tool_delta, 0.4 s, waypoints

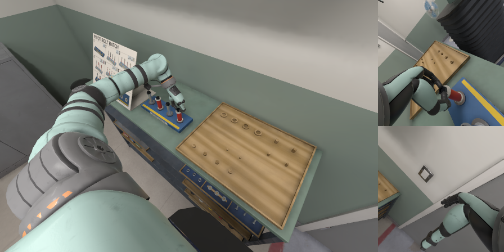R 506 76 -24, 0 100 0, 64 0 76, 81, tips 13 -10 103, 18 89 104, 3 90 105. L -74 492 494, 0 100 0, -74 0 67, 6, tips 15 -26 91, 15 -51 92, 5 -37 53. Base. Head 40 47. Camera 583, -4 77 63, 100 6 0

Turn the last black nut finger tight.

R500500500 L500500500500500500504t500502500i500498500m500500500 B500500500
